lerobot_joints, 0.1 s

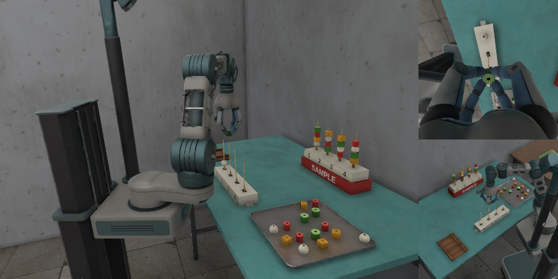R joints 13 -89 16 83 0 81 110, 315 347 254, 0 0 -100, 83 -56 0, 24, tips 0 -21 156, 21 0 157, 0 22 157, -21 0 157. Torso joints 570. Base. Camera 354 -828 574, -10 95 -29, 99 9 -6
{"j1.pos": 12.7, "j2.pos": -89.1, "j3.pos": 16.0, "j4.pos": 82.9, "j5.pos": 0.2, "j6.pos": 81.2, "j7.pos": 110.3, "grip.pos": 15, "thumb_x.pos": 0.0, "thumb_y.pos": -20.7, "thumb_z.pos": 156.3, "index_x.pos": 21.3, "index_y.pos": 0.0, "index_z.pos": 156.6, "middle_x.pos": 0.0, "middle_y.pos": 22.2, "middle_z.pos": 156.5, "ring_x.pos": -20.7, "ring_y.pos": 0.0, "ring_z.pos": 156.6, "t1.pos": 570.0, "forward.pos": 0.0, "left.pos": 0.0, "turn_left.pos": 0.0}

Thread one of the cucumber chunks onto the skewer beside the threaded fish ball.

{"j1.pos": 13.6, "j2.pos": -90.0, "j3.pos": 16.9, "j4.pos": 85.2, "j5.pos": 0.1, "j6.pos": 78.0, "j7.pos": 110.4, "grip.pos": 6, "thumb_x.pos": 0.0, "thumb_y.pos": -16.8, "thumb_z.pos": 155.5, "index_x.pos": 14.7, "index_y.pos": 0.0, "index_z.pos": 154.4, "middle_x.pos": 0.0, "middle_y.pos": 15.2, "middle_z.pos": 153.5, "ring_x.pos": -13.0, "ring_y.pos": 0.0, "ring_z.pos": 153.0, "t1.pos": 570.0, "forward.pos": 0.0, "left.pos": 0.0, "turn_left.pos": 0.0}
